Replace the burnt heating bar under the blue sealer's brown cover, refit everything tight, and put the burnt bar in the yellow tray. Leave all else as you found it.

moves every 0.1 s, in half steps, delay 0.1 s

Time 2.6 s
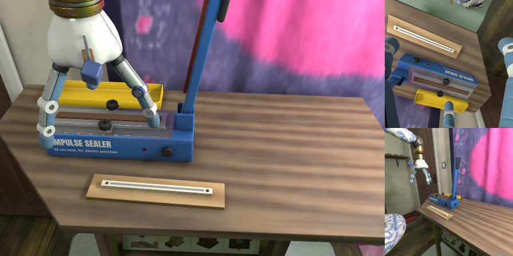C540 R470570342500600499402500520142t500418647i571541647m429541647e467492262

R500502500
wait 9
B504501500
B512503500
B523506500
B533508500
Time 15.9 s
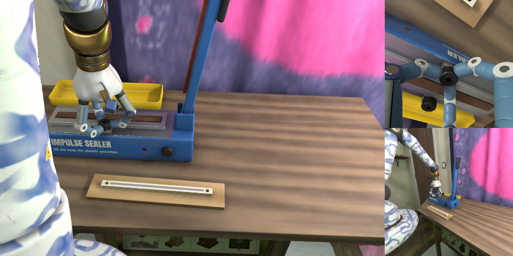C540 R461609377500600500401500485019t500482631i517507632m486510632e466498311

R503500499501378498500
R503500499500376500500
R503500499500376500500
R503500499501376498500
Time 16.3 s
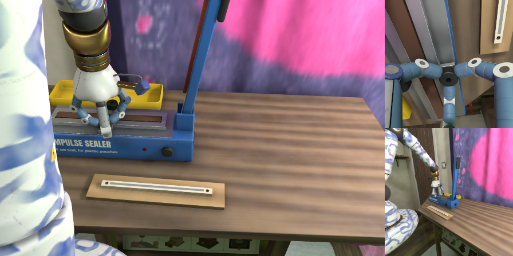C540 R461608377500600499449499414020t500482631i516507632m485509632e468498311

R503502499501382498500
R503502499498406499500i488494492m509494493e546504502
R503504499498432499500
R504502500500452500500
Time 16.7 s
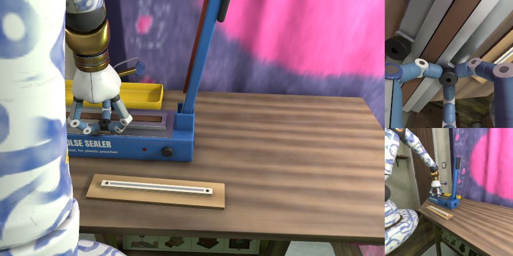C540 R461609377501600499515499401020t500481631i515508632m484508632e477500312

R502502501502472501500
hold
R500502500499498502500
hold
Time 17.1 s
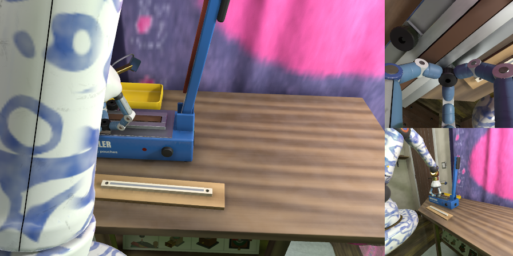C540 R461608377500600500528500404020t500481631i515508632m484508632e484501313

hold
R500502500500504500500t500505498i493495495m508496495e504500498
R500502500500506500500t500502499i497498498m503499498e508502498
R500502500500506500500t500499500i500501500m499500500e508502498
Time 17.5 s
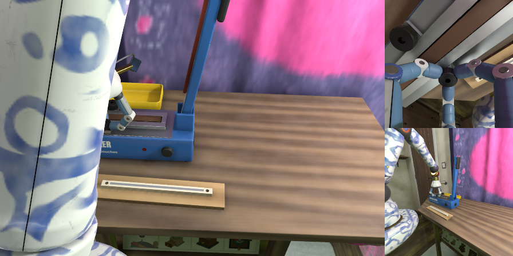C540 R461608377500600500527500404020t500481632i515508632m484508632e486502313

R497502501500508500500t500499500i501501500m499500500e505500499
R497500501500532500500t500498500i501501500m499501500e495496497
R498500499500560500500t500497500i502501500m498501500
R500500500500588500500
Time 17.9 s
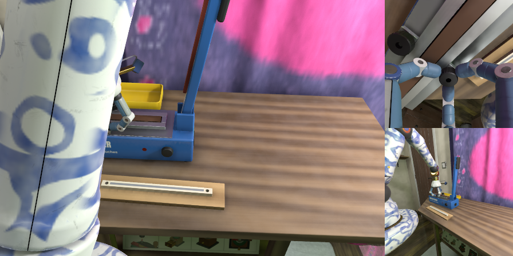C540 R461608377500600500504500400025t500478632i517509633m482509632e485502313

R500502500500606500500t500499500
R500502500500616500500i502501500m499501500
R500502500500620500500i502502500
R500500500500622500500
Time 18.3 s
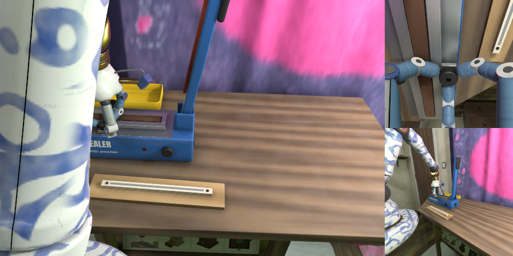C540 R461608377500600499431499428028t500477632i519510633m480510632e480500313

R500502500502618501500
R500502500502620501500t500500501
R500502500500620500500m500501501
R500502500500620500500
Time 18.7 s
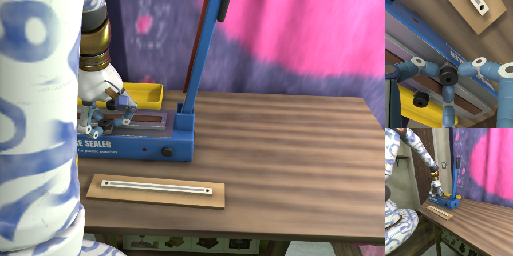C540 R461608377500600500400500505029t500477633i520512633m480511632e475499312

R500502500500620500500m500501500
R500502500499618502500
R500502500499620502500
R500502500500620500500
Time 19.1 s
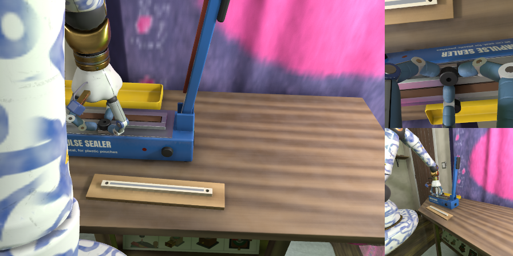C540 R461608377500600499439500579030t500477633i520512633m480512632e472499312

R500502500500618500500
R500502500500620500500
R500502500500620500500
R500502500500620500500
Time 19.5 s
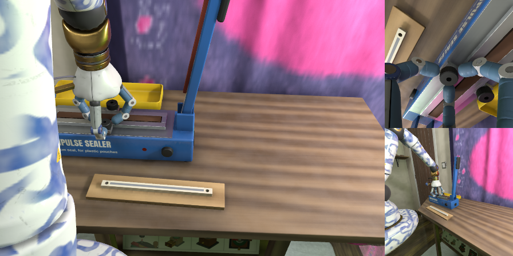C540 R461608377500600499520501598030t500477633i520512633m480512632e468498311

R500502500502620501500
R500502500502618501500
R500502500500618500500
R500502500499620502500
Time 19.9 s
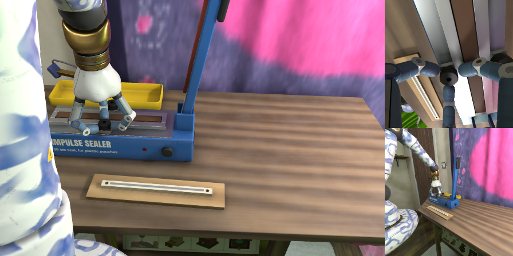C540 R461608377500600500581500558030t500477633i520512633m480512632e466498311

R500502500500620500500
R500502500500620500500
R500502500500620500500
R500502500500618500500
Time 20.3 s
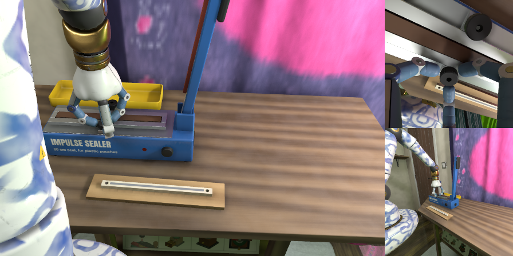C540 R461608377500600499594500466030t500477633i520512633m480512632e463498311

R500502500500618500500
R500502500500618500500
R501502498500614500500t500503500i498498500m502499500
R501504498500590500500t500505500i496497500m504497500
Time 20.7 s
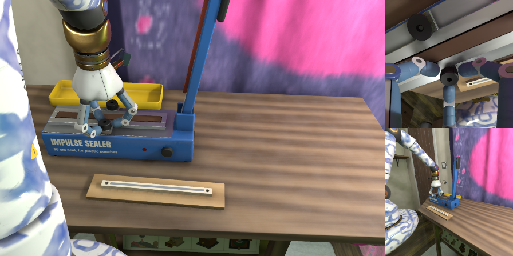C540 R461608377500600499546499411030t500477633i520512633m480512632e460498311

R500504500500566500500
R500504500500548500500t500501499i497499499m502499499e469502497
R500504500500530500500t500503497i495498496m504497496
R497502501500508500500t500505496i493496495m507496495e477502495
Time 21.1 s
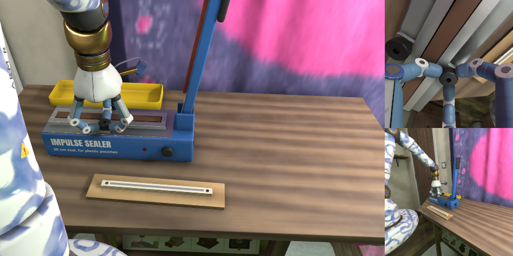C540 R461608377500600500501500400022t500481632i517509632m484510631e455499311

R500502500500476500500t500504498i494497496m505497497
R500500500500442500500i495498497m504497498
R500500500500412500500
R500502500500392500500t500503498i495497497
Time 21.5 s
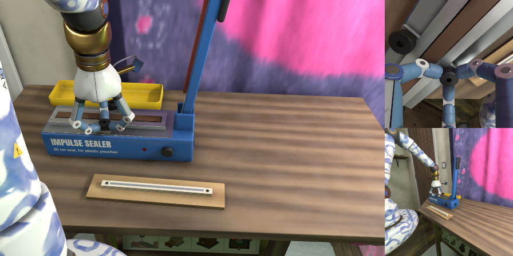C540 R461608377500600499535499406020t500482632i515509632m484508631e455499311

R500502500500380500500t500504497i494495496m506497496
R500500500501378498500t500505497i493495495m507497496
R500500500503380499500
R500500500502380501500
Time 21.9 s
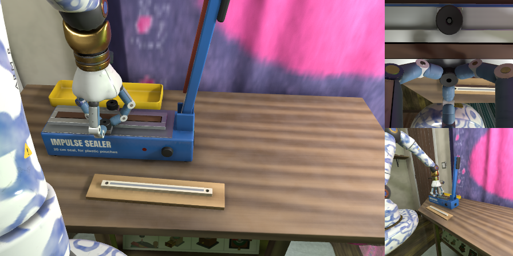C540 R461608377500600500594500465020t500482631i515509631m484509631e459499311

R500500500500378500500
R500500500500378500500
R500500500500380500500
R500500500500380500500
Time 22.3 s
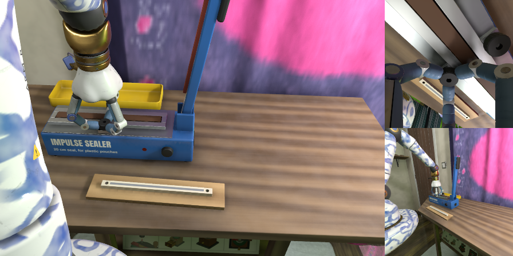C540 R461608377500600499587500550020t500482631i515509631m484509631e462498311

R500500500501380498500
R500500500501378498500
R500500500500380500500
R500500500500380500500
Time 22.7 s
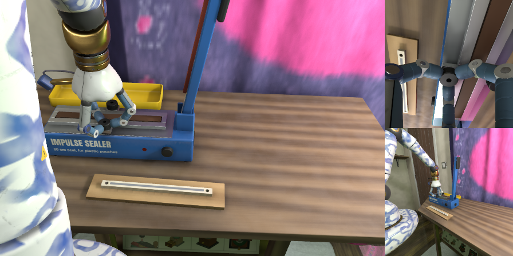C540 R461608377500600500519500598019t500482631i515509631m484509631e465498311

R500500500500380500500
R500500500500380500500
R500500500500378500500i494494495
R500500500501378498500
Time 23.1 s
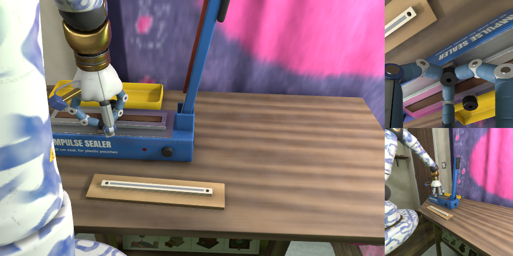C540 R461608377499600500437500578019t500482631i515509631m484508631e468498311

R500502500501380498500
R500502500498380499500
R500500500498380499500
R500500500500380500500
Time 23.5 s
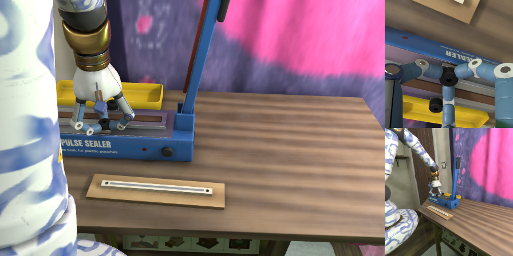C540 R461608377500600499400500503019t500482631i516508631m485509631e471499312

R500500500500378500500
R500502500500378500500
R500502500501380498500
R500502500501378498500
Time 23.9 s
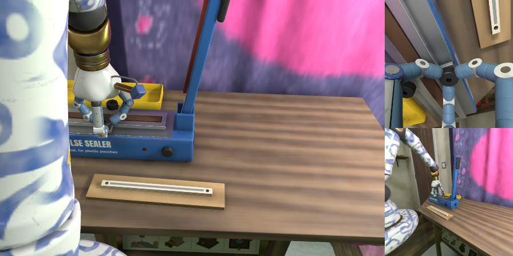C540 R461608377500600499425499434019t500482631i516508631m485509631e473499312

R500502500500380500500
R500502500498382499500
R500502500498402499500
R501504498498420499500e550510502
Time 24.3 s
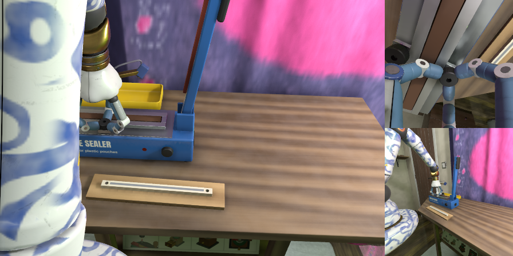C540 R461608377500600499507499400019t500482631i516508631m485509631e478500312

R501502498500452500500
hold
hold
R500502500
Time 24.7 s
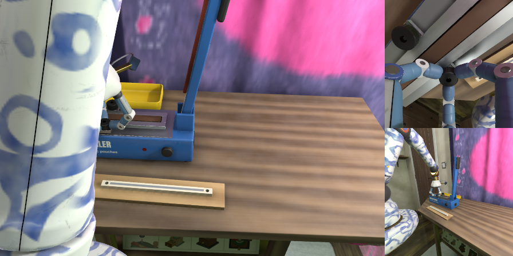C540 R461608377500600500528499404019t500482631i516508631m485508631e484501313

Rt500504498i494496497m506498497
Rt500502499i498498499m503499499e511502497
R500502500500502500500t500499500i501500500m499500500
R500502500500504500500t500499500m499500500e513502498
R500502500500508500500t500498500i501501500m499501500e510500499
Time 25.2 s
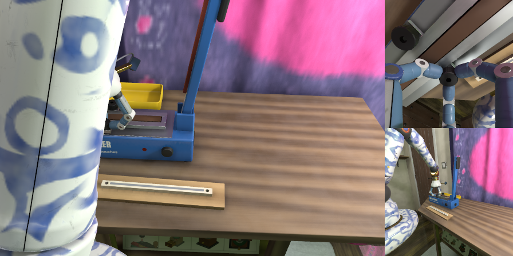C540 R461608377500600500527499404022t500481632i517508632m484509631e486502313

R500504500500528500500t500498500i502501500m498501500
R500504500500554500500i502501499
R500502500502582501500
R500500500502604501500t500499500i501501500m499501500
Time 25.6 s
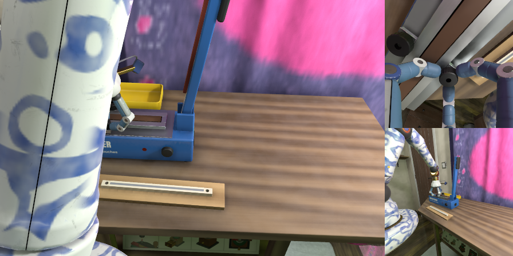C540 R461608377500600499500499400026t500479632i519509631m482510631e484501313

R500500500500616500500i501501501m499501501
R500502500500620500500t500499500i501501501m499501501
R500502500500620500500t500499501i501501501m499501501
R500502500502620501500
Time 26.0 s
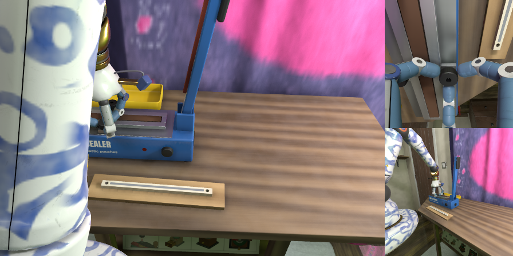C540 R461608377500600500427500432028t500478632i520510632m481511632e479500312

R499502502502620501500
R500502500500620500500
R500502500499620502500
R500502500499620502500
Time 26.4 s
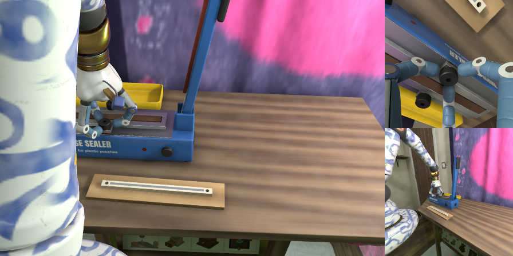C540 R461608377500600500401500511029t500477633i520511632m481511632e474499312

R500502500500620500500i500501500
R500502500500618500500
R500502500500618500500
R500502500500618500500
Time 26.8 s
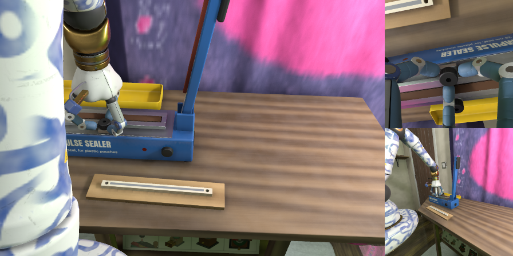C540 R461608377500600499444500583030t500477633i520512632m481511632e471498312

R500502500500618500500
R500502500502618501500
R500502500502620501500
R500502500500620500500
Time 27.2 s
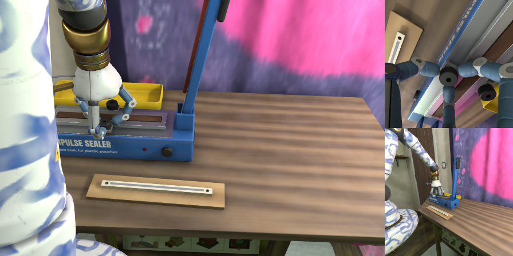C540 R461608377500600500525500597030t500477633i520512632m481511632e468498311

R500502500499622502500
R500502500499620502500
R501502498500620500500
R500502500500618500500
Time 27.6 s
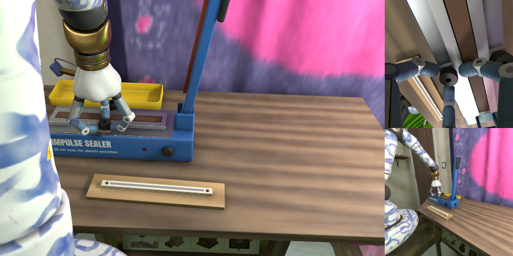C540 R461608377500600499590501544030t500477633i520512632m481511632e465498311

R500502500500620500500
R500502500500620500500
R500502500500620500500
R500502500500620500500
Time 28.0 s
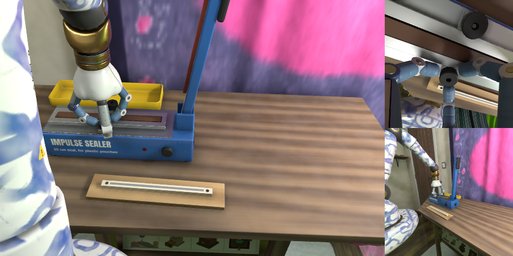C540 R461608377500600499592500460030t500477633i520512632m481511632e462498311

R500502500500620500500
R500502500500618500500t500502500i499499500m501499500
R500502500500596500500t500505500i496498500m504498500
R500502500500568500500
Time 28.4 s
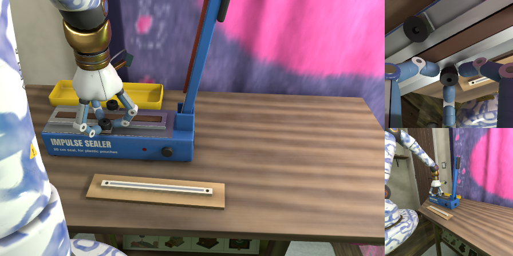C540 R461608377500600500532500405028t500478633i519511632m481511632e459498311

R501504498500552500500t500500499i499499500m501500500e473502495
R501504498500534500500t500502498i497498498m504498498e465504495
R498502499500514500500t500505496i493496495m507495495
R500502500500482500500t500506497i492496495m508494495
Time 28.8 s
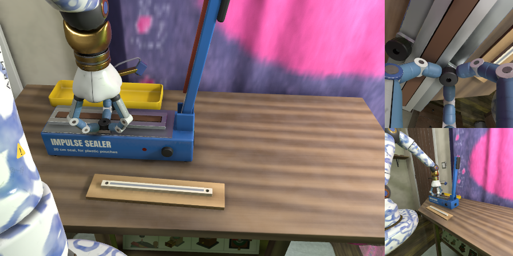C540 R461608377500600500500500400022t500481632i517509632m484510632e454499311

R500502500500450500500t500504498i494497497m504496497
R500500500500416500500t500504498m505497497
R500500500500394500500t500505497i494495496m506497496
R500500500501382498500t500506497m508496495
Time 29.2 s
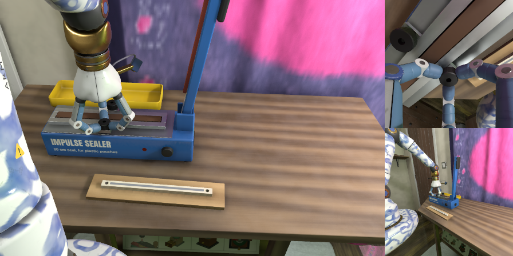C540 R461608377500600499541499409020t500482632i515510631m484508632e456499311

R500500500501380498500i493494495
R500500500500380500500
R500500500500380500500
R500500500500378500500
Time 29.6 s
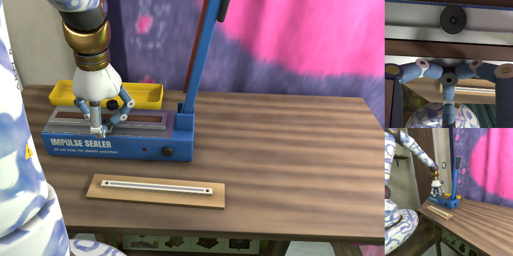C540 R461608377500600499596500471020t500482632i515509631m484509632e460498311

R500500500500378500500
R500500500500380500500
R500500500500380500500
R500500500500378500500
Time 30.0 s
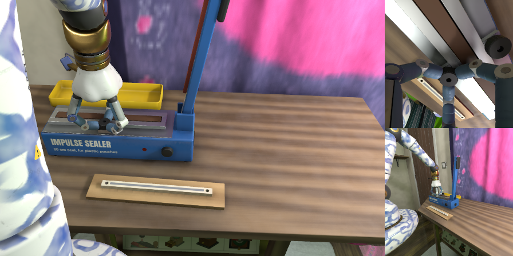C540 R461608377500600499589500545020t500482632i515509631m484508632e462498311

R500500500500378500500t500505497i494494495m508497495
R500500500500380500500
R500500500500378500500
R500500500500378500500
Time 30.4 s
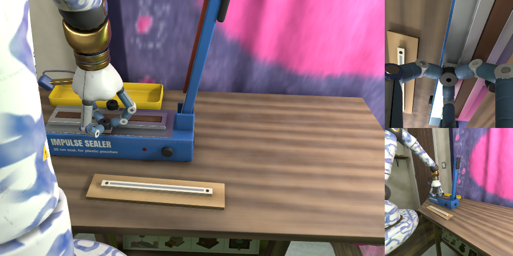C540 R461608377500600499513501599020t500482632i515509631m485509632e465498311

R500500500500378500500
R498500499500378500500
R500500500501378498500
R500500500501378498500
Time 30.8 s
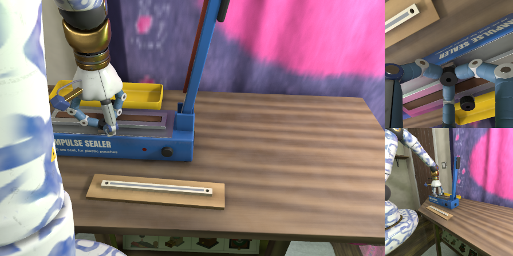C540 R461608377500600499432500574020t500482632i516509631m485509632e468498311

R500500500500380500500
R500502500500380500500
R500500500500380500500
R500500500500380500500
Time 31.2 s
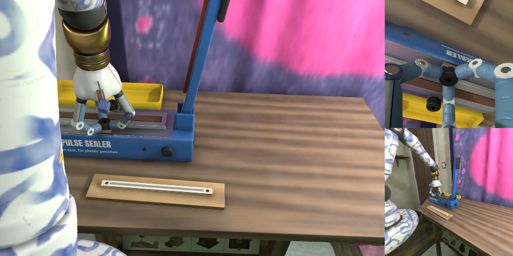C540 R461608377500600500400500496020t500482632i516509631m485509631e471499311

R500502500500380500500
R500500500501380498500
R500500500501380498500
R500500500498380499500
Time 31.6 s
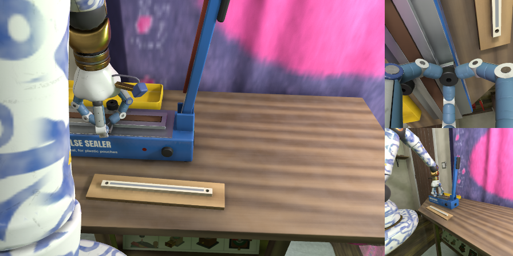C540 R461608377500600500438500422020t500482632i516509631m485509631e475499312

R500500500498380499500
R500498500500396500500
R501500498500418500500e545508499
R501500498500448500500
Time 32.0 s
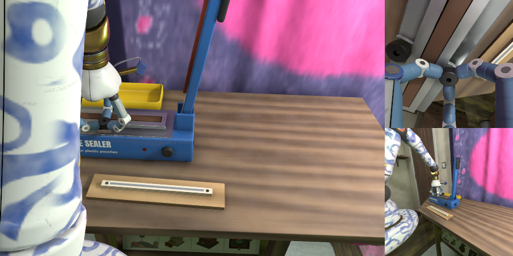C540 R460607377500600500511500401020t500482632i516509631m485509631e480500312

R502500501500476500500
hold
Rt500504498i495495497m506496497
Rt500503498i496496497m504497497
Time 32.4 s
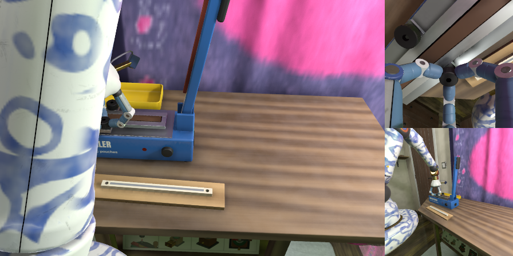C540 R460607377500600500528500404020t500482632i516509631m485509631e484501313

R501488498500500500500
R503468495500496500500
R514472481497482501500t500504498m504498498
R530492462497464501500t500505498m505498498
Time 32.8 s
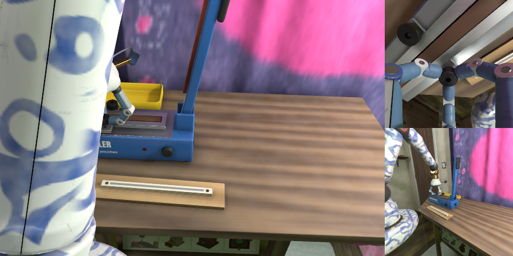C540 R461602376500600500530500405020t500481632i516508631m485509631e489501310

R543504451497450501500t500505497i494496496m506497497e663568482
R545506453500450500500t500506496i493495495m507496495e667596487
R539508463500456500500e648612496
R532512470499464502500t500506497m507496496e621626508
